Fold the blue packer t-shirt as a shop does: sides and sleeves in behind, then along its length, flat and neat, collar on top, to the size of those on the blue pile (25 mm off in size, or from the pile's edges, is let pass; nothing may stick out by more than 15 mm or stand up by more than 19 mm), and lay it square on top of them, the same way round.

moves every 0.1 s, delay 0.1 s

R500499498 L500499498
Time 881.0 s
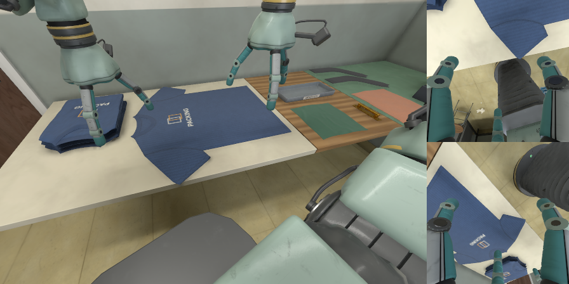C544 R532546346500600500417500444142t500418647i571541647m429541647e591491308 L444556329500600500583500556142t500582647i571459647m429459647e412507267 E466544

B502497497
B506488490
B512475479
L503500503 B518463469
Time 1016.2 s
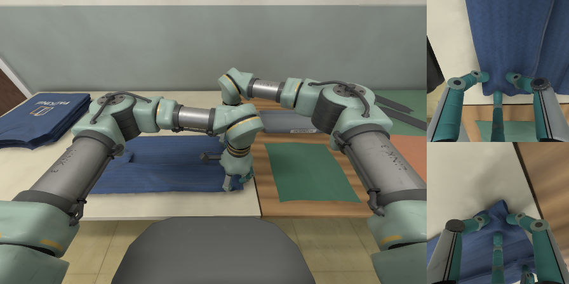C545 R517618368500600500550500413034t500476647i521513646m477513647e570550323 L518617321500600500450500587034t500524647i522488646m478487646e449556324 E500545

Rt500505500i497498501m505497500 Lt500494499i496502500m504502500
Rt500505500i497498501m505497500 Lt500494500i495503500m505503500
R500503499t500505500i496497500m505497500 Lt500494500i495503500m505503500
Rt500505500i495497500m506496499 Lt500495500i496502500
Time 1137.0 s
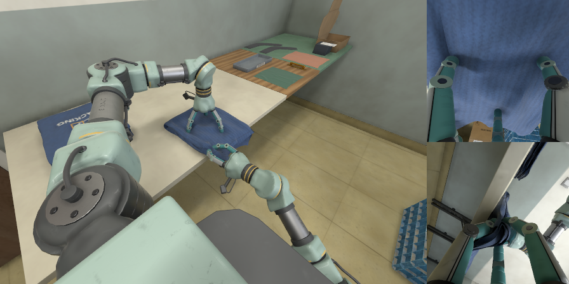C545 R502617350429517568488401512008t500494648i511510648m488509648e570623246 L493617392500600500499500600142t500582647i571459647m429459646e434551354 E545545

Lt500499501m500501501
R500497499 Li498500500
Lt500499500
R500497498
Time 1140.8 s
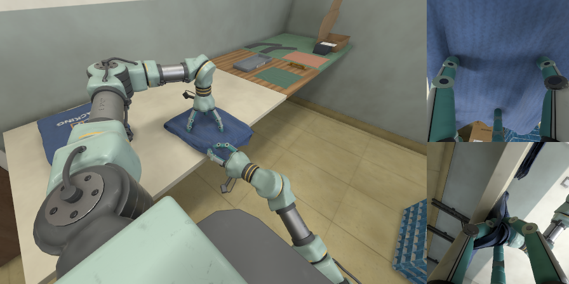C545 R502616350429517568488401512008t500494648i511510648m488509648e571623246 L493616392500600500499500600142t500581647i570459648m429459647e434550354 E545545

L500482498t500499500i501500499
R500498498 L500482499500501500500t500502499i502499499m500499500
L500482499500502500500
L501482499500505501500
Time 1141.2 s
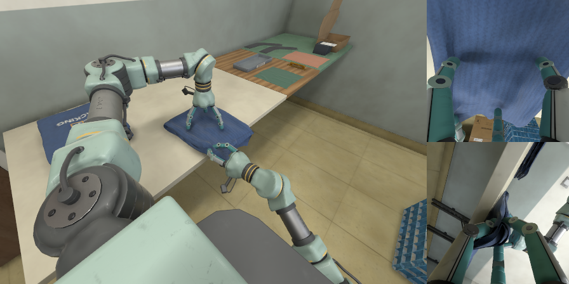C545 R502616350429517568488401512008t500494648i511510648m488509648e571623246 L493611392500600500499500600142t500580647i569460647m430460647e433549354 E545545

L503483499500508501500
L506483499501511502500
L509482499501513501500
L512481499501515502500
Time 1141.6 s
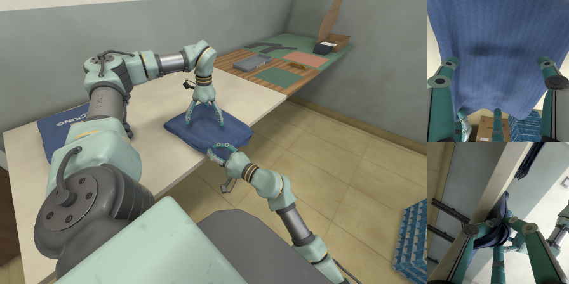C545 R502616349429517568488401512008t500494648i511510648m488509648e571623246 L494605392499600500508500600142t500582647i570459647m429459647e435546354 E545545

L515482500501516502500
L518483500501516502500
L519484500501516501500
L520486499501517501500
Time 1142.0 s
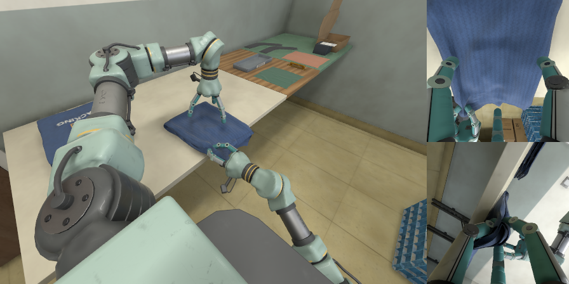C545 R502616350429517568488401512008t500494648i511510648m488509648e571623246 L499599393497600501529499596142t500582647i570459647m429459647e441542356 E545545

L519489499501517502500
L519492498501517503500
L519494497501517505500
L519495497501518506500
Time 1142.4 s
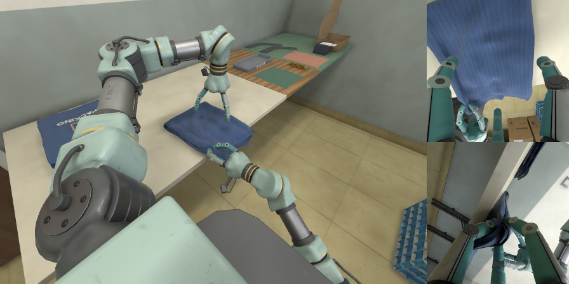C545 R502616350429517568488401512008t500494648i511510648m488509648e571623246 L506596393495600503548500588142t500582647i570459647m429459647e448539357 E545545

L519495496501518507500
L520495495501518508500
L520496495501518508500
L521496495501518508500
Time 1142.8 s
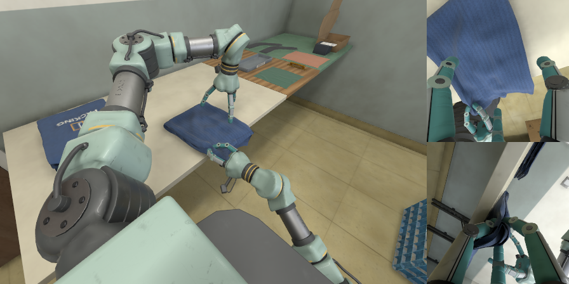C545 R502616349429517568488401512008t500494648i511510648m488509648e571623246 L512595392488599506564503576142t500582647i570459647m429459647e455536358 E545545

L521496494501518507500
L521496494502518507500
L521497493502518507500
L521497493501519508500
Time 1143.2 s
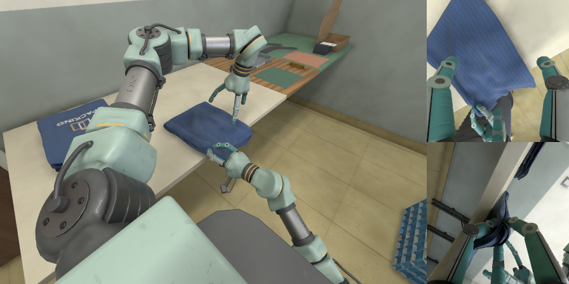C545 R502616349429517568488401512008t500494648i511510648m488509648e570623246 L519594391481598510579509560142t500582647i570459647m429459647e465533358 E545545

L521497492501518508500
L520497492501518508500
L520497491501518507500
L519498491501518507500
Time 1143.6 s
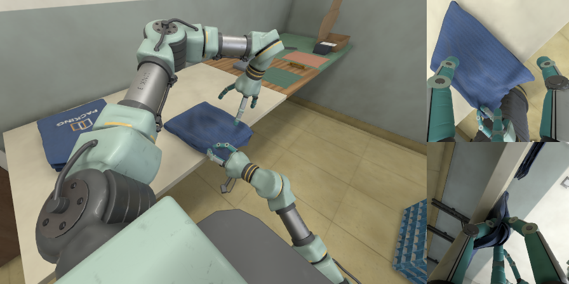C545 R502616350429517568488401512008t500494648i511510648m488509648e570623246 L526593389474595517590517541142t500582647i570459647m429459647e475530357 E545545

L518498491501518507500
L516498490502518508500
L515498490502518508500
L515498489501518509500
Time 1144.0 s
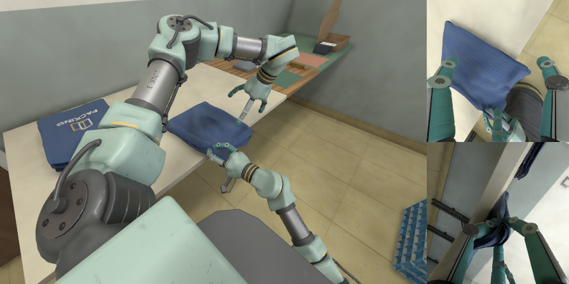C545 R502616350429517568488401512008t500494648i511510648m488509648e570623246 L533593386470592525595526518142t500582647i570459647m429459647e484527355 E545545

L514500488500516512500
L514501487500515515500
L514503487500514517500
L515505487500513517500
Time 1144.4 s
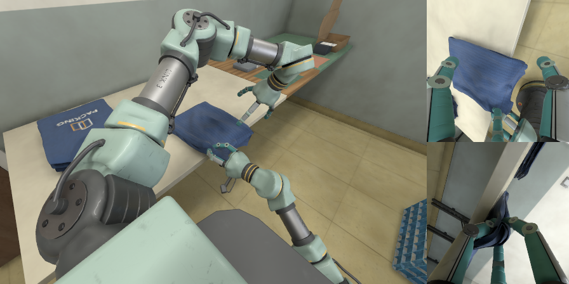C545 R502616350429517568488401512008t500494648i511510648m488509648e570623246 L538594383463588531592538501142t500582647i570459647m429459647e492525352 E545545

L515507486500513517500
L515509486500513517500
L514510486500514517500
L513511487501514517500
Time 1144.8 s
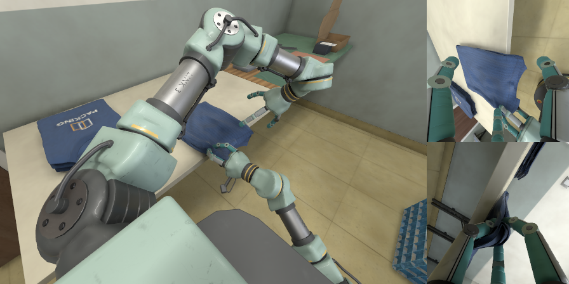C545 R502616350429517568488401512008t500494648i511510648m488509648e570623246 L543596379451579538581557486142t500582647i570459647m429459647e506525347 E545545

L512512487501514517500
L511513489501513517500
L510514490500513517500e529520485
L508515491500513517500e526523487
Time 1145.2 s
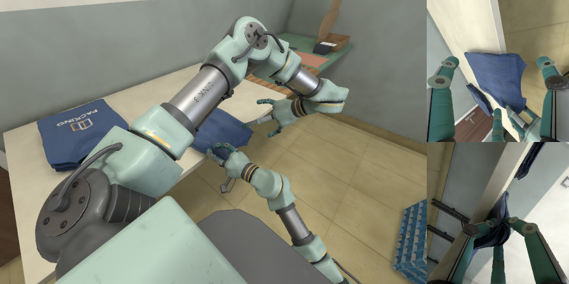C545 R502616350429517568488401512008t500494648i511510648m488509648e570623247 L547600375443567548564572474142t500582647i570459647m429459647e518528340 E545545

L506515492500513517500
L503515494502511516500
L501515496504508514500
L500515497507504512500
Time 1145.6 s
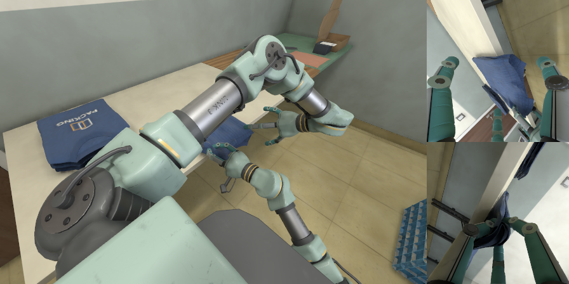C545 R502616350429517568488401512008t500494648i511510648m488509648e570623247 L549607373438553558540585466142t500582647i570459647m429459647e528536334 E545545

L499516498508502510500
L498517498509501509500
L497517498508500509500
L497516498508500508500
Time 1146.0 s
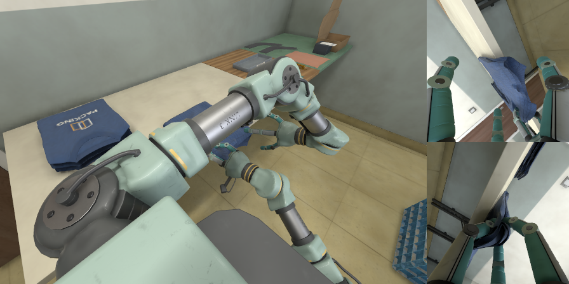C545 R502616350429517568488401512008t500494648i511510648m488509648e570623247 L549612373434539564528592473142t500582647i570459647m429459647e535545330 E545545

L496515498507500507500
L496514499507500506500
L496513499506500505500
L496511499505500505500
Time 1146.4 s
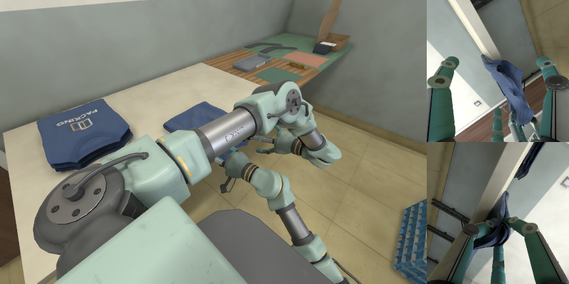C545 R502616350429517568488401512008t500494648i511510648m488509648e570623247 L548617373431528567521596481142t500582647i570459647m429459647e536553328 E545545

L496509499504500504500
L497508500503500504500
L498506500503500503500
L498504499
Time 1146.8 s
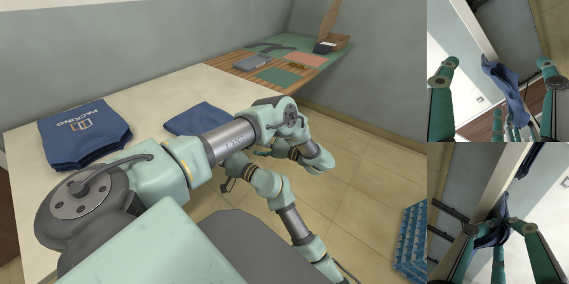C545 R502616350429517568488401512008t500494648i511510648m488509648e570623247 L546622373429520568515598486142t500582647i570459647m429459647e537562327 E545545

hold
hold
hold
hold
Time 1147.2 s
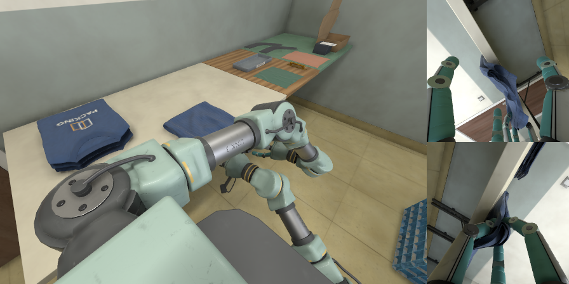C545 R502616350429517568488401512008t500494648i511510648m488509648e570623247 L546623374429519568514598487142t500582647i570459647m429459647e537563327 E545545

L499498500
L498498501
L496498503
L492498505
L490498507
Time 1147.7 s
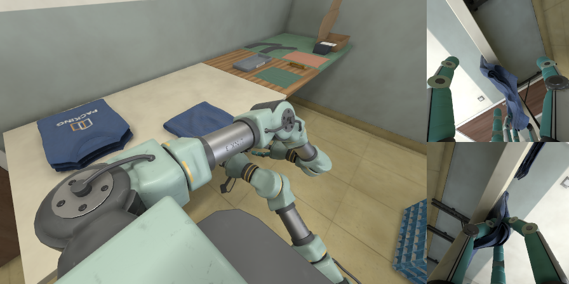C545 R502616350429517568488401512008t500494648i511510648m488509648e570623247 L545623374429519568514598487142t500582647i570459647m429459647e537563328 E545545

L488497509
L487497509e489501512
L486497510e488499512
L486498510
